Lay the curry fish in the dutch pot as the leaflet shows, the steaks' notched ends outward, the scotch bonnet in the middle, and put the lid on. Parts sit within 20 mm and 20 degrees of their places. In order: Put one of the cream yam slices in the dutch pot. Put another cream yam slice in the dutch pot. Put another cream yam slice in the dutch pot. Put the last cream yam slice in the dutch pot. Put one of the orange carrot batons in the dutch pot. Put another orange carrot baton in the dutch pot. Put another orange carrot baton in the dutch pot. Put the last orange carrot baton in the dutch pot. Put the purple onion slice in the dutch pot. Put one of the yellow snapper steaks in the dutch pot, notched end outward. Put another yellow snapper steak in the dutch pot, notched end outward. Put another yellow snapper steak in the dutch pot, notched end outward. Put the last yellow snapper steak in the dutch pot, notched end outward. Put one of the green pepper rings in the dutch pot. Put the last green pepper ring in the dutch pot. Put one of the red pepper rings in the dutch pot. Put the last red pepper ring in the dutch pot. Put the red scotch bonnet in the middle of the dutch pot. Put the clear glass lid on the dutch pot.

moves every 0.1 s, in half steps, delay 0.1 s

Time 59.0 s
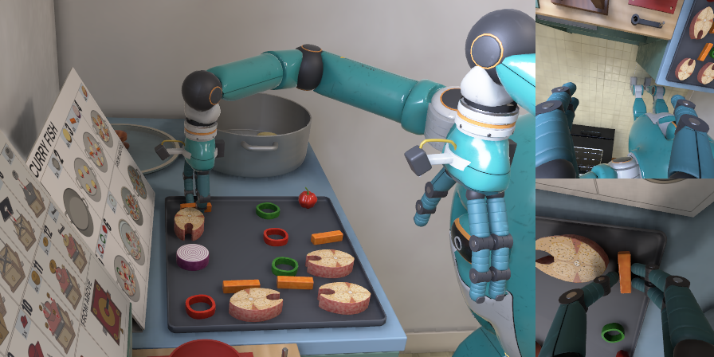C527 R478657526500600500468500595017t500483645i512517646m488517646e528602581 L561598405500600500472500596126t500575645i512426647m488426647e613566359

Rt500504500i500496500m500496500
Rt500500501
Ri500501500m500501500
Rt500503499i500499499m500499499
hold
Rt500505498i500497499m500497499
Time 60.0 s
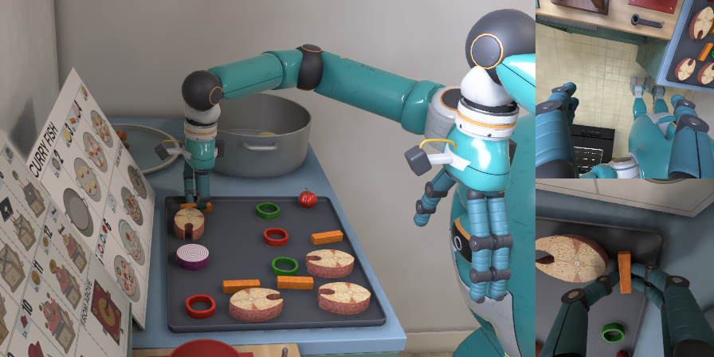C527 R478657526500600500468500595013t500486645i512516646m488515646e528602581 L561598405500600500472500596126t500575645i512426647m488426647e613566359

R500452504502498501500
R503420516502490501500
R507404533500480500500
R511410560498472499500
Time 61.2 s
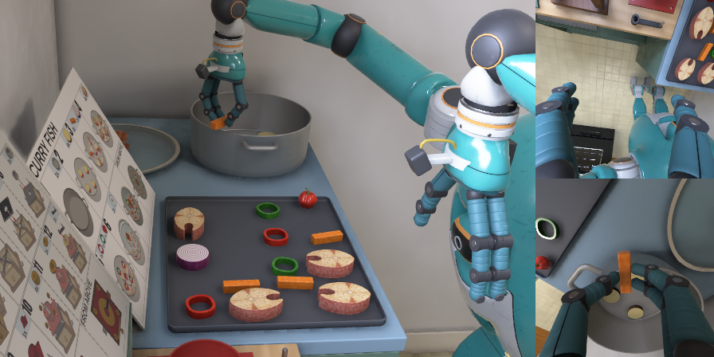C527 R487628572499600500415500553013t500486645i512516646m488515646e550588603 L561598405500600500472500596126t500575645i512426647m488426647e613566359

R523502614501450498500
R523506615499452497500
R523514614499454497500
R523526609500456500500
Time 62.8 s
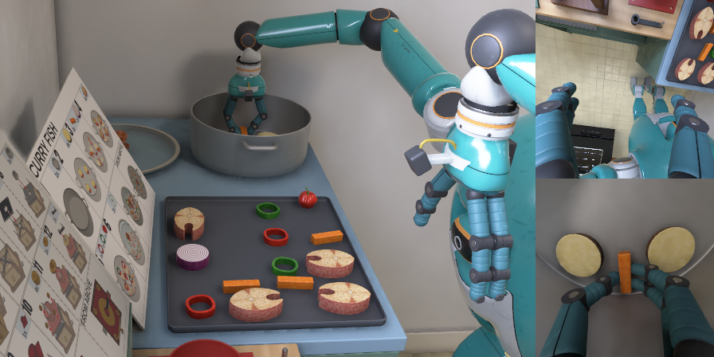C527 R496656623500600500401500485013t500486645i512516646m488515646e569586612 L561598405500600500472500596126t500575645i512426647m488426647e613566359

Rt500502499i500499500m500499500
R500498500t500500501i500499500m500499500
R500496500t500498500i500501500m500502500
R500492500t500497500i500503500m500503500
R500478500t500496500i500504500m500504500
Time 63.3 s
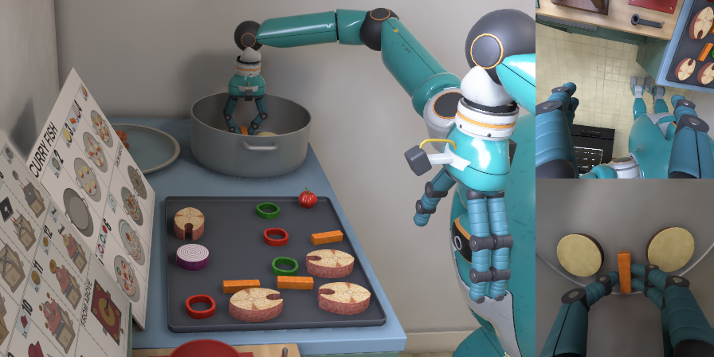C527 R496656623500600500401500485014t500485646i512516646m488516646e569586612 L561598405500600500472500596126t500575645i512426647m488426647e613566359

R499458497t500494500i500505500m500504500
R501426485500494500500t500495500m500503500
R504404472500488500500m500502500
R510406446498484499500e509498504
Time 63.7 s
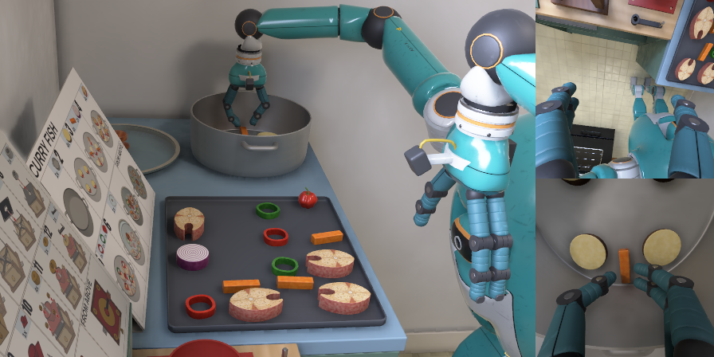C527 R496647622499600500401499483025t500479646i512521646m488520646e570584612 L561598405500600500472500596126t500575645i512426647m488426647e613566359

R515424422499480497500t500499500m500501500e507500503
R516444401498474499500
R519466394496472499500
R519482387496472499500
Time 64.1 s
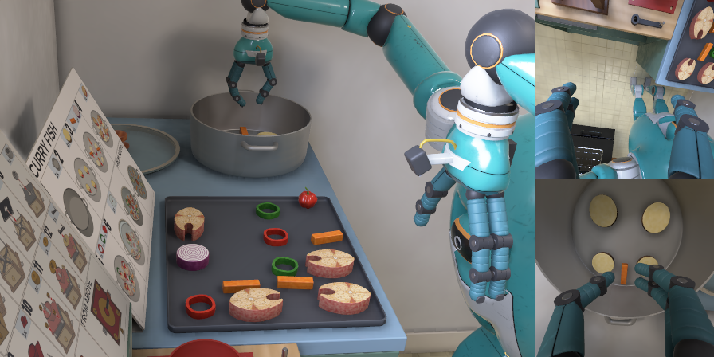C527 R499630606500600500405500468028t500477646i512522646m488522646e573583613 L561598405500600500472500596126t500575645i512426647m488426647e613566359

R521492384497470497500
R520500386497468497500
R518506385496466499500
R521508384496466499500
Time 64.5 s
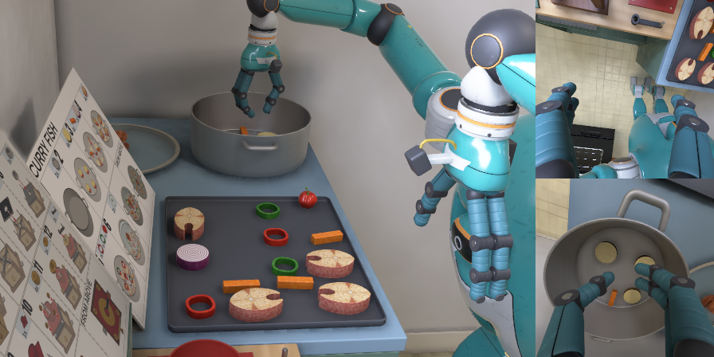C527 R504627581501600498415500447028t500477646i512522646m488522646e570583612 L561598405500600500472500596126t500575645i512426647m488426647e613566359

R520506386497466497500
R520506386497466497500
R521508384497464497500
R520508386497464497500e431514461
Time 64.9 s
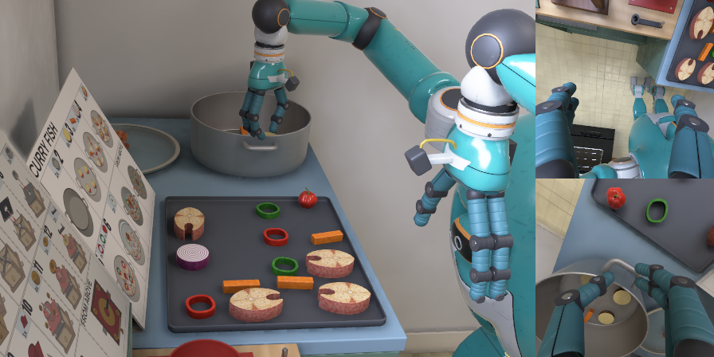C527 R509629556503600498431501427028t500477646i512522646m488522646e560586608 L561598405500600500472500596126t500575645i512426647m488426647e613566359

R519506387496466499500e427510449
R521506384496466499500e424514441
R521506384497466497500e424510430
R521508384497466497500
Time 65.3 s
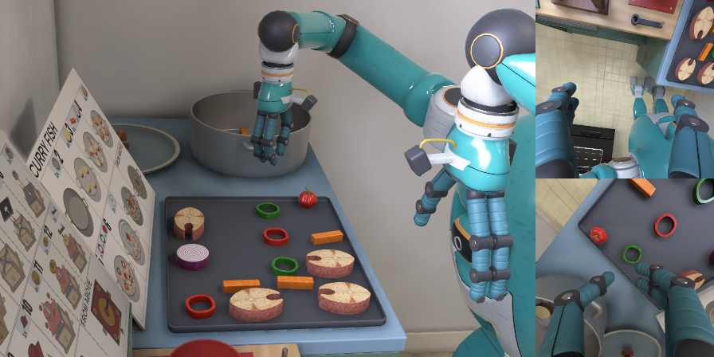C527 R514630531505600497453500412028t500477646i512522646m488522646e544589597 L561598405500600500472500596126t500575645i512426647m488426647e613566359

R520508386499468497500
R521508384499470497500
R520508386499472497500
R520512386499474497500
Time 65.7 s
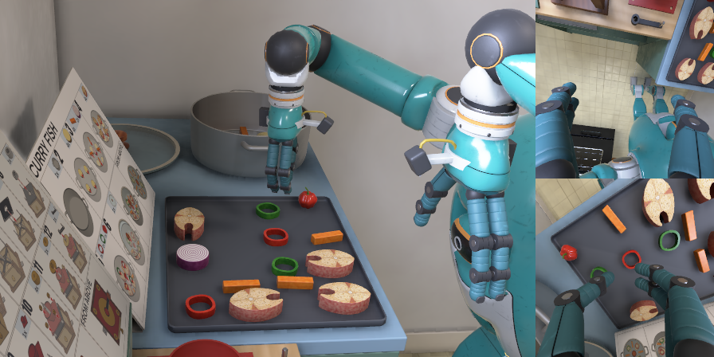C527 R519632506508600499476501403028t500477646i512522646m488522646e528591578 L561598405500600500472500596126t500575645i512426647m488426647e613566359

R522518386498476499500e462506391
R521526388498478499500e471510395
R521534395498480499500e479518398
R515540422498488499500e488520425
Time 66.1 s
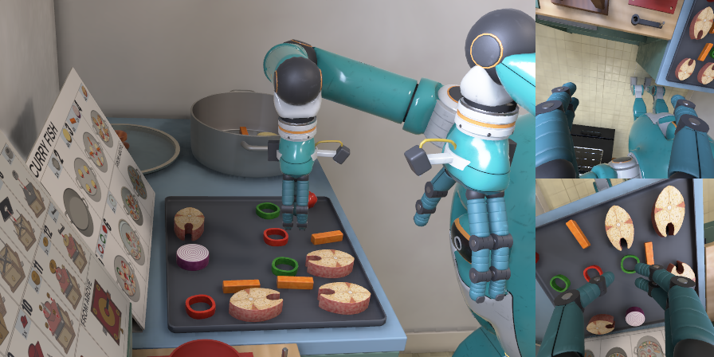C527 R524635481510600500494501400028t500477646i512522646m488522646e519594554 L561598405500600500472500596126t500575645i512426647m488426647e613566359

R508540452498494499500
R504532478
R502522494
R500510500
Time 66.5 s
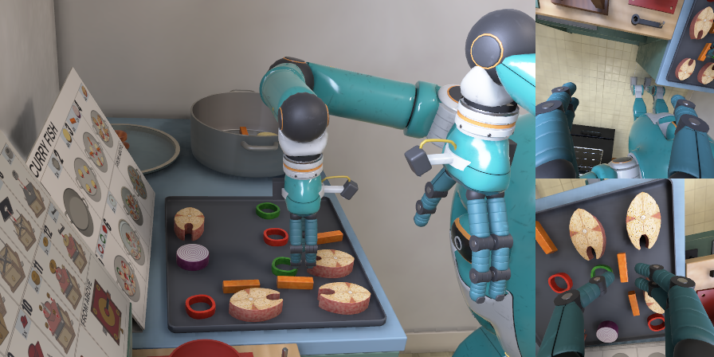C527 R526644469511599501501500400028t500477646i512522646m488522646e517598542 L561598405500600500472500596126t500575645i512426647m488426647e613566359

hold
hold
hold
R503510503499496502500
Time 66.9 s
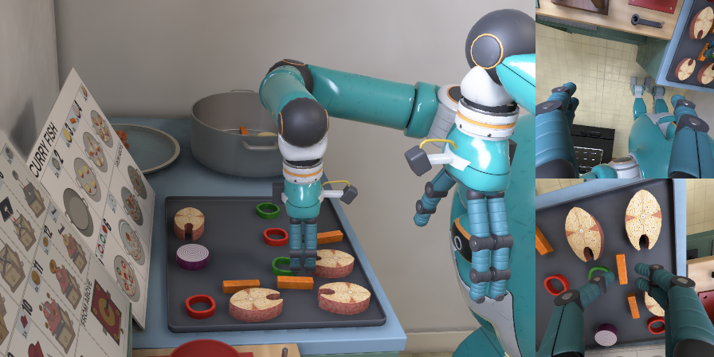C527 R526645469511599500501500400028t500477646i512522646m488522646e517599542 L561598405500600500472500596126t500575645i512426647m488426647e613566359

R505522504499492502500
R503530503500492500500
R504536501500494500500
R502536501502496501500
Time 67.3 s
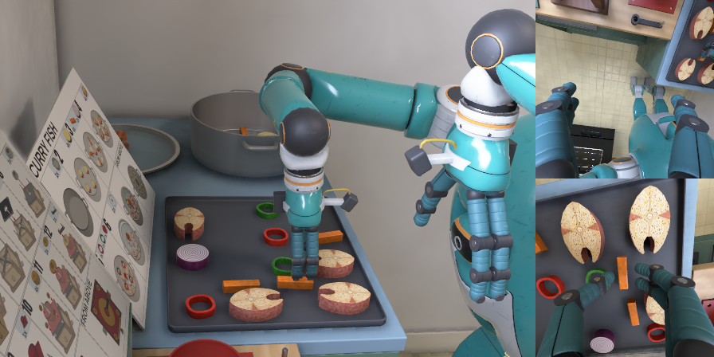C527 R527650470510599500506500400028t500477646i512522646m488522646e517601543 L561598405500600500472500596126t500575645i512426647m488426647e613566359

R502530501
R500522500500500500500
R500514500
R500508500
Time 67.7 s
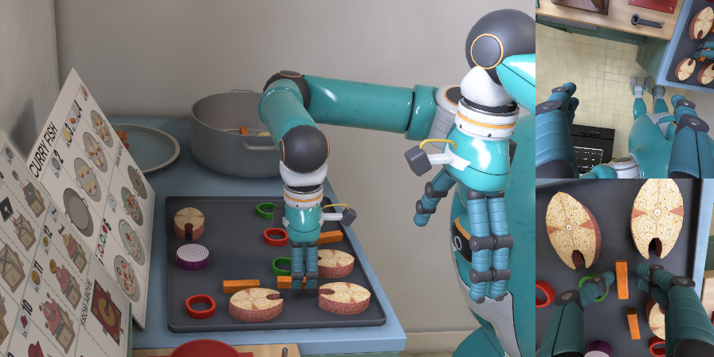C527 R527656470510600501507500400028t500477646i512522646m488522646e517605543 L561598405500600500472500596126t500575645i512426647m488426647e613566359

hold
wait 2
Rt500509500i500492500m500492500
Rt500512500i500489500m500488500
Rt500502499i500499500m500499500
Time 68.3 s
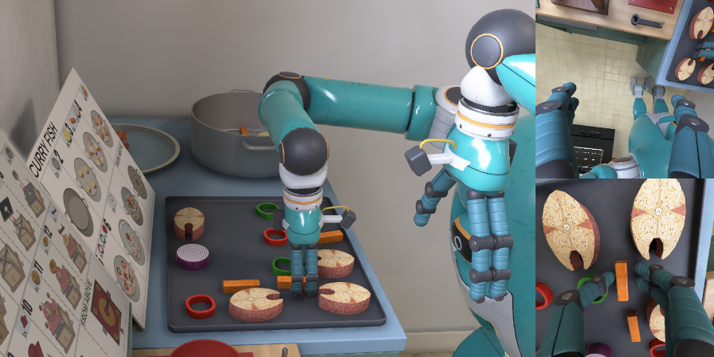C527 R527656470510600501507500400025t500479646i512520646m488520646e517605543 L561598405500600500472500596126t500575645i512426647m488426647e613566359

Rt500505498i500497499m500497499
Ri500497499
Rm500496499
Ri500496499
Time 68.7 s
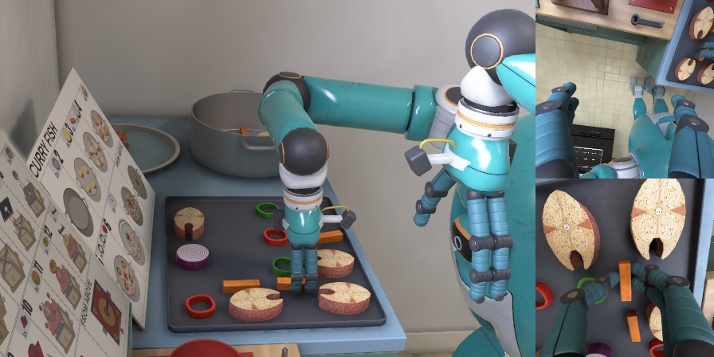C527 R527656470510600501507500400013t500485645i512516646m488516646e517605543 L561598405500600500472500596126t500575645i512426647m488426647e613566359

hold
hold
R499478502
R498454510
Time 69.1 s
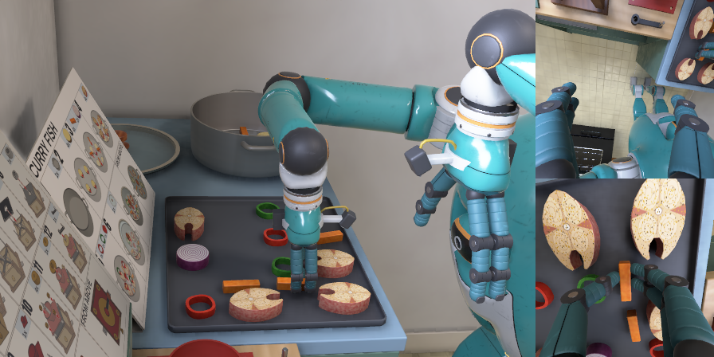C527 R527656470510600501507500400013t500485645i512515646m488515646e517605543 L561598405500600500472500596126t500575645i512426647m488426647e613566359

R499438542498500499500
R498434578e513460580
R496444601
R497460614501498498500
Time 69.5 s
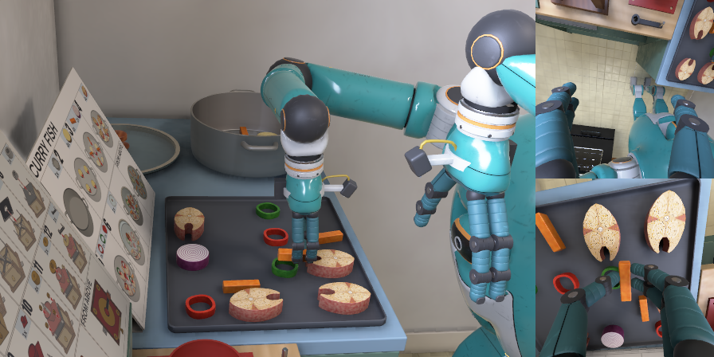C527 R527644479510600500507499400013t500485645i512515646m488515646e518599552 L561598405500600500472500596126t500575645i512426647m488426647e613566359

R498472617
R498474619501498498500
R498478619
R497480621503498499500e572480604
